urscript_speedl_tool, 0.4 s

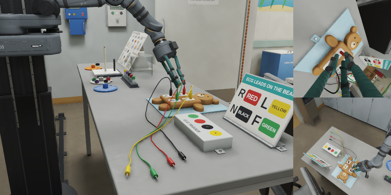R 153 294 1164, 40 82 -41, 90 -27 34, 24. Base. Camera 1232, 0 30 95, 100 0 0

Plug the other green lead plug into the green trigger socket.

speedl(in_tool([-0.024, -0.064, -0.105, 0.14, 0.03, -0.54]), a=5)
rq_move(206)
set_base([0.000, 0.000, 0.000])
